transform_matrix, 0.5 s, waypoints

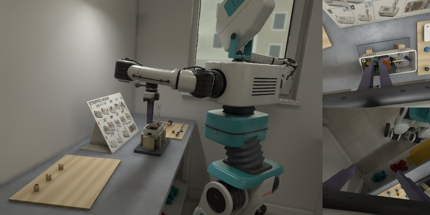R 319 -320 309, 0 0 -100, 0 100 0, 128. L 463 192 162, 0 0 -100, 65 -76 0, 15. Base. Camera -560 860 486, 79 -57 -20, -58 -82 6
right matrix: -1.000 0.001 -0.001 0.319 0.001 1.000 0.001 -0.320 0.001 0.001 -1.000 0.309; gripper: 0.128
left matrix: 0.760 0.650 -0.003 0.463 0.650 -0.760 0.001 0.192 -0.002 -0.002 -1.000 0.162; gripper: 0.015
base: 0.000 0.000 0.000

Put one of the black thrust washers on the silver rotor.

left matrix: 0.760 0.650 0.000 0.346 0.650 -0.760 0.000 0.295 0.000 0.000 -1.000 0.280
